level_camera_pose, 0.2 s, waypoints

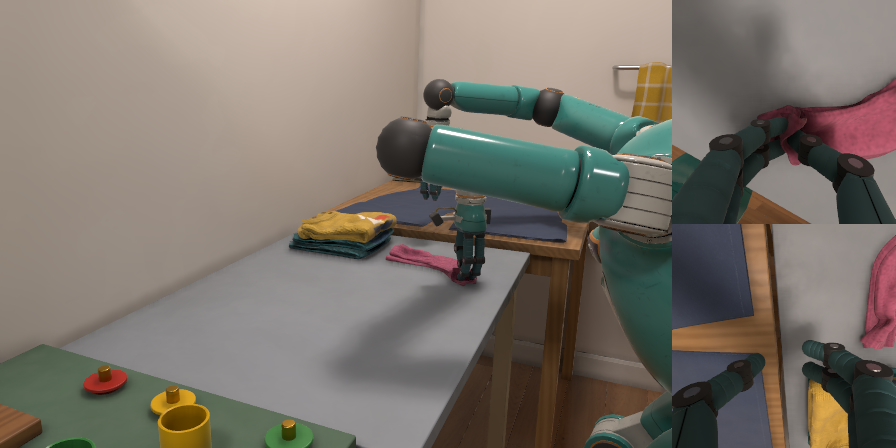R 241 297 1410, -1 100 1, -46 0 -89, 34, tips 0 -27 145, 12 25 147, -12 25 147. L 264 405 1122, -1 100 -1, -15 1 99, 0, tips 0 11 145, 12 -3 147, -12 -3 146. Base. Camera 425, 0 26 97, 100 1 0
R560574602499600501454500411034t500500500i500500500m500500500 L566601531499600499485501599000t500500500i500500500m500500500 B500500500

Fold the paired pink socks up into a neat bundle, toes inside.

L566600531499600498484501599000t500471482i500524486m500522487
